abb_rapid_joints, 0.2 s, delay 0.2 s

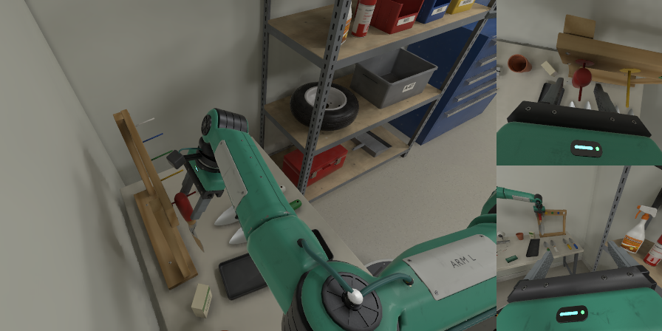R joints 9 46 45 133 -67 77 -31, 404 -350 494, 59 80 -11, 79 -54 29, 110. L joints 125 73 -127 95 -110 91 -78, 563 628 302, 8 49 -87, 99 -15 1, 62. Torso joints 683. Camera 186 746 845, 53 -40 -75, -61 -79 -1
T_ROB_R: MoveAbsJ [9.2,46.0,44.5,132.6,-66.8,76.9,-30.8], vmax, fine, tool0;
T_ROB_R: g_MoveTo 110.0;
T_ROB_L: MoveAbsJ [124.5,72.6,-127.0,95.1,-109.9,90.8,-78.3], vmax, fine, tool0;
T_ROB_L: g_MoveTo 61.7;
Set_torso [683.4];

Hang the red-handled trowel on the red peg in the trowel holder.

T_ROB_L: MoveAbsJ [123.4,70.5,-122.6,103.1,-107.8,97.0,-69.9], vmax, fine, tool0;
